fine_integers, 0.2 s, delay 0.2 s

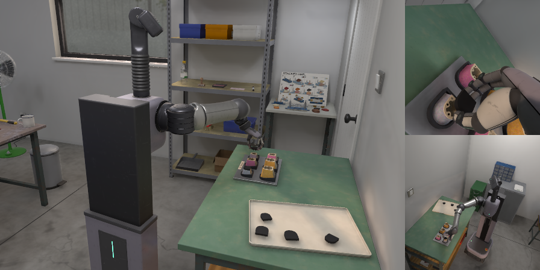R 614 -291 898, 1 -1 -100, 16 -99 1, 27, tips 13 19 104, 20 58 106, 5 58 105, -8 35 51. Base. Camera -926 -713 1505, 86 40 -33, 43 -90 2
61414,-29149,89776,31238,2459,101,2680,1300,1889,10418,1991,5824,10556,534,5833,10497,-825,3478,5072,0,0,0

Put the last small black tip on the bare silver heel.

61467,-29062,87713,31159,2541,262,1289,1262,2293,10372,1965,5549,10510,525,5612,10431,-823,3480,5063,2,-2,0
